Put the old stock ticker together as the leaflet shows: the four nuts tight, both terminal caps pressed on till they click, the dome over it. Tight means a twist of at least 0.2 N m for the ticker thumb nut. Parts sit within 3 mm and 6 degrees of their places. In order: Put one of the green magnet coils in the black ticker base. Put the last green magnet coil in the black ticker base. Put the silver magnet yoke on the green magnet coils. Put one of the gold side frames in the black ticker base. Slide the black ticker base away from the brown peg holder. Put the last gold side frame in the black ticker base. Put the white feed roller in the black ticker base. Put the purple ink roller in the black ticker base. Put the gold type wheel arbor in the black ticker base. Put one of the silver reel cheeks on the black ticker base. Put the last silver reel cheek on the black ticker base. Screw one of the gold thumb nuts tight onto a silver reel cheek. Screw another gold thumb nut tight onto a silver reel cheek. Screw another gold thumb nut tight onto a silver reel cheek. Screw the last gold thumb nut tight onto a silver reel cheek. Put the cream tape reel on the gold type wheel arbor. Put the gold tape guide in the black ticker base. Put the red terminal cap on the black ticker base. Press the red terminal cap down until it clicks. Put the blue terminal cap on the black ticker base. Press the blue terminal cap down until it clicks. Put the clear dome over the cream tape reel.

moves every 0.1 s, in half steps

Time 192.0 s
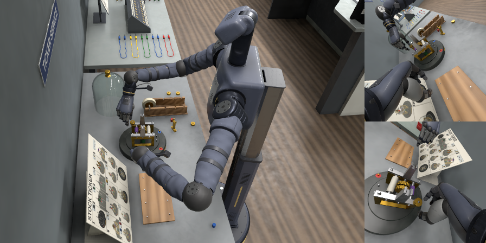C544 R447792551501600500481500402020t515522625i515572625m506544574r490540566l479539559e513754620 L473788477500600500517500401015t515475624i515432626m506457574r490460566l479461560e523717395

R512472497t500492500i500507500
R522474496
R524480495
R520484496
R513490499
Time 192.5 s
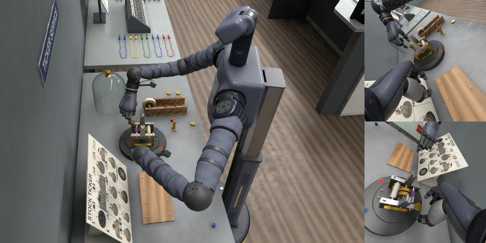C544 R452786550500600500480500402031t515515625i515579625m506544574r490540566l479539559e514754622 L473788477500600500517500401015t515475624i515432626m506457574r490460566l479461560e523717395

hold
hold
hold
hold
Rt500497500i501505501m500500504
Rt500489501i503512501m499504522
